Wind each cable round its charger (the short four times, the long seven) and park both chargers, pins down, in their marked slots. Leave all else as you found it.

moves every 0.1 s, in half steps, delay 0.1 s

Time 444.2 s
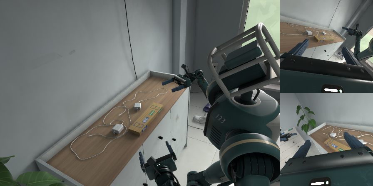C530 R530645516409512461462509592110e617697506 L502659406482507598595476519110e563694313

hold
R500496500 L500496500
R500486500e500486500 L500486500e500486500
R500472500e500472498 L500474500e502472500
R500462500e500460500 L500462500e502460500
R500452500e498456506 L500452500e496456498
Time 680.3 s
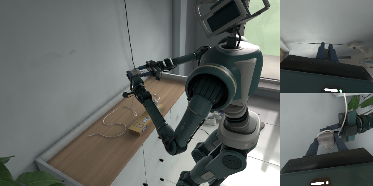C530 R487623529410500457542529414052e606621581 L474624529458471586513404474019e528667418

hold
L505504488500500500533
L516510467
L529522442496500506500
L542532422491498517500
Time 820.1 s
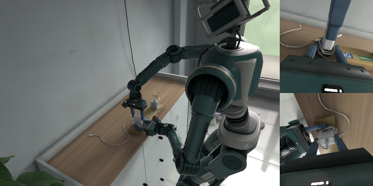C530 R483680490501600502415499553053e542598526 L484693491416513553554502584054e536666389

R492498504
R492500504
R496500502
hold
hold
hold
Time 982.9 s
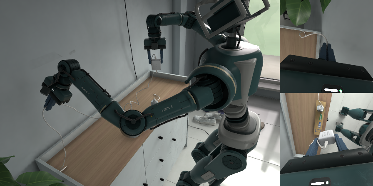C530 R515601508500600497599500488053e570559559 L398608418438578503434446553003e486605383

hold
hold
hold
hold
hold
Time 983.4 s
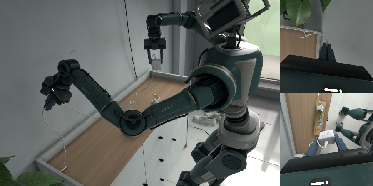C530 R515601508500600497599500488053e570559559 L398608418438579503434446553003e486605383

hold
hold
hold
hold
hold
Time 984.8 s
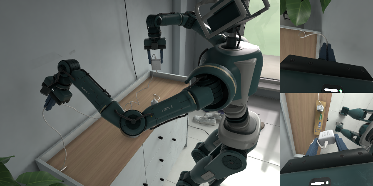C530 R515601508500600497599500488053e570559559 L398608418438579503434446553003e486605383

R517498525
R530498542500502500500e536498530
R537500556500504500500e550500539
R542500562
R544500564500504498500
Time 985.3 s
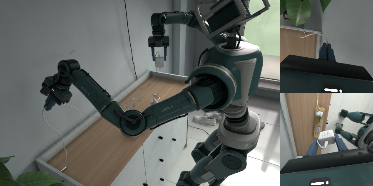C530 R521601518499600497599501486053e577560566 L398608418438579503434446553003e486605383

R542498564
R542498564500504498500
R542500562e560510531
R544500564502504500500
R542498564502504500500
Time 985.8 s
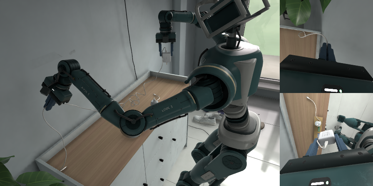C530 R533601536500600497598500483053e593564576 L398608418438579503434446553003e486605383

R542500564
R542500564500504498500
R542500562500504500500
R542498564500504500500e559516513
R542498564
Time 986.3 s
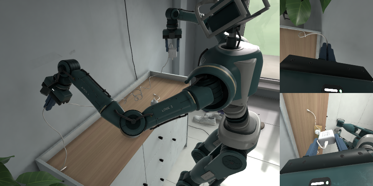C530 R546601555499600497598500479053e612570583 L398608418438579503434446553003e486605383

R544500564500504500500
R542500564500504500500
R542500564502504498500
R542500562502504498500
R542500564500504500500
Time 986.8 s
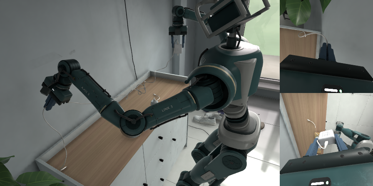C530 R556602571500600497597500476053e623575584 L398608418438579503434446553003e486605383

R542498564500504500500
R542498564e538510496
R542500562500504500500e538506494
R542500562500504500500e534508494
R539500560e528506494
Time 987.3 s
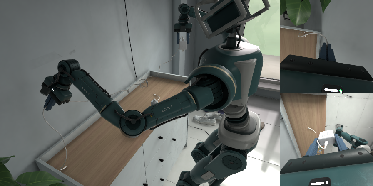C530 R569602590499600497596500472053e636580584 L398608418438579503434446553003e486605383

R533498550502502500500e522500495
R522498533e516496495
R511500515
R502500506500502498500
hold
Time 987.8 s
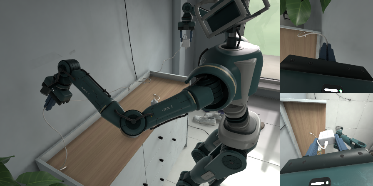C530 R574602598499600497596500471053e639580583 L398608418438578503434446553003e486605383

R500500498500500500500
hold
R500498500
hold
hold
hold
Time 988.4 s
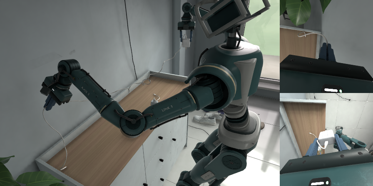C530 R574602598499600497596500471053e639580583 L398608418438579503434446553003e486605383

hold
hold
hold
hold
hold
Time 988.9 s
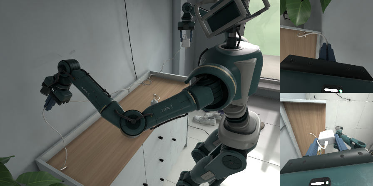C530 R574602598499600497596500471053e639580583 L398608418438579503434446553003e486605383

hold
hold
hold
hold
hold
hold
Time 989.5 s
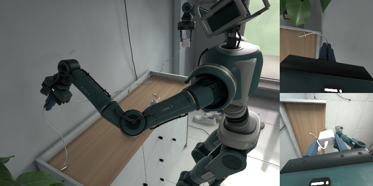C530 R574602598499600497596500471053e639580583 L398608418438579503434446553003e486605383

hold
hold
hold
hold
hold
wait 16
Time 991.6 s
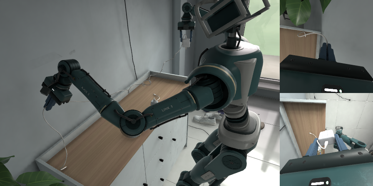C530 R574602598499600497596500471053e639580583 L398608418438579503434446553003e486605383

hold
hold
hold
hold
hold
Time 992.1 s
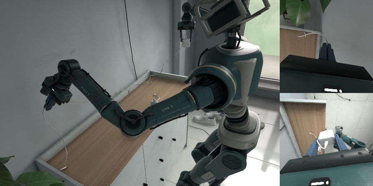C530 R574602598499600497596500471053e639580583 L398608418438579503434446553003e486605383

hold
hold
hold
hold
hold
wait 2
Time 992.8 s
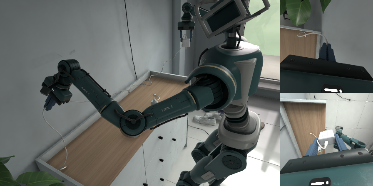C530 R574602598499600497596500471053e639580583 L398608418438579503434446553003e486605383

hold
hold
hold
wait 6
R502500502
R506500504502500502500
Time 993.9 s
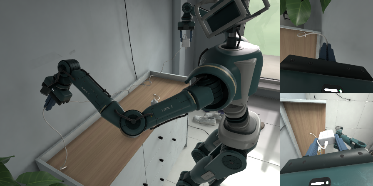C530 R574602598499600497596500471053e639580583 L398608418438579503434446553003e486605383

R508498506504502504500
R508498508
R508498508504500502500
R508500508504500502500
R508500508504500504500
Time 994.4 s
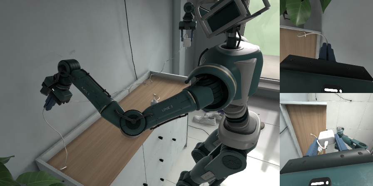C530 R576602599497600501595503470053e642581582 L398608418438579503434446553003e486605383

R508502508
R508502508504502504500
R508502508
R508500508504500504500
R508500508504500504500
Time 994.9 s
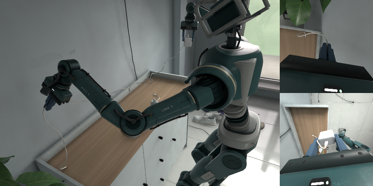C530 R578602601494600504595507469053e645583581 L398608418438579503434446553003e486605383

R508500508
R508502508502502502500
R508502508504502504500
R508500508504500504500
R508500508504500504500
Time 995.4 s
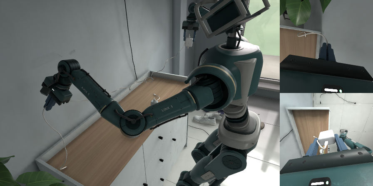C530 R580603604491599507594511469053e648585581 L398608418438579503434446553003e486605383

R508502508504500504500
R508502508504502504500
R508500508504502502500
R508500508504500502500
R508500508504500504500
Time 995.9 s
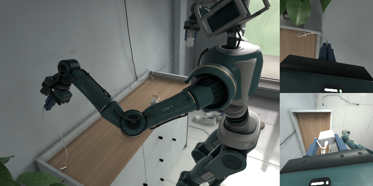C530 R583603605488599511594514469053e650587580 L398608418438579503434446553003e486605383

R508502508
R508502508504502504500
R506502508
R508500508504500502500
R508500508504500504500
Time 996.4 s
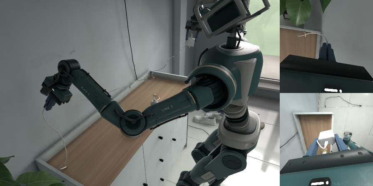C530 R585604608485598514593518469053e653589579 L398608418438579503434446553003e486605383

R508502508
R508502508504500504500
R508500508
R508500508504502504500
R508500508504502504500
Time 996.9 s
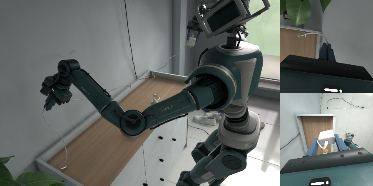C530 R587604610483597518593522469053e655592577 L398608418438579503434446553003e486605383

R508502508
R508502508504500502500
R508502508504502504500
R508500508504502504500
R508500508504500504500
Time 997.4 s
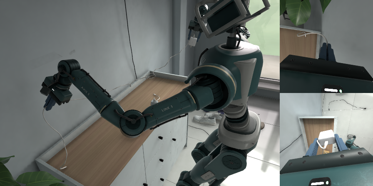C530 R590605612480595522591527469053e658594576 L398608418438579503434446553003e486605383

R508500508504500504500
R508500506
R508500508504502502500
R508502508504502504500
R508502508504500504500
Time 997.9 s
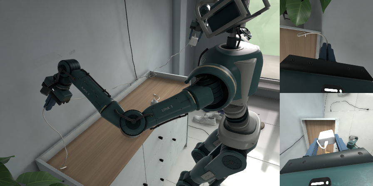C530 R592605614478594525590530469053e660596575 L398608418438579503434446553003e486605383

R508500508504500504500
R508500508
R508502508504502502500
R508502508504502504500
R508500508504500504500
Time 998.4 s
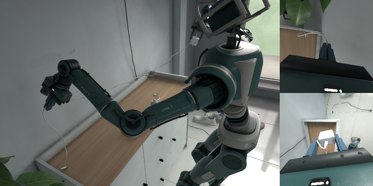C530 R594605616475593528589533469053e662598573 L398608418438579503434446553003e486605383

R508500508504500504500
R506500508
R508500508504500504500
R508502508e504514496
R508502508504502504500
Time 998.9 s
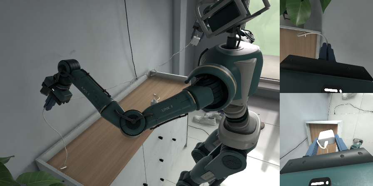C530 R596606618472591532588537470053e664600571 L398608418438579503434446553003e486605383

R508500508504502504500
R508500508
R508500508504500502500
R508502508504502504500
R508502508504502504500
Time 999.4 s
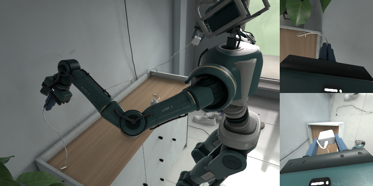C530 R598606620470589535587541471053e666603570 L398608418438579503434446553003e486605383

R506500506
hold
hold
hold
hold
